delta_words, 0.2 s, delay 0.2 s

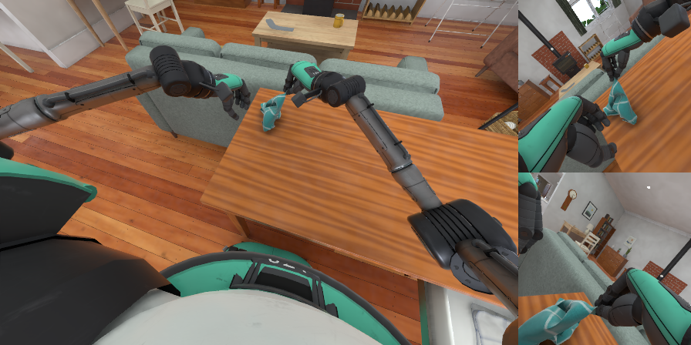R 83 364 510, -27 84 46, -33 -53 78, 0, tips 15 41 125, 23 50 125, 5 47 125, -12 47 122, -27 49 109. L -67 354 406, 15 98 10, -54 16 -82, 28, tips 15 -25 125, 21 -68 126, 4 -68 125, -13 -69 121, -28 -71 109. Base. Head 15 54. Camera 1277, -3 87 48, 100 3 0

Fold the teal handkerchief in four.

R right 25 up 47 near 27 tipnear 6 cw 5 tipright 4t501523491i497487495m500496498r500500500l500501500 L right 8 down 1 near 5 tipaway 3 cw 7 tipright 3 open 1t500500500i500500500m500500500r500500500l500500500 B500500500
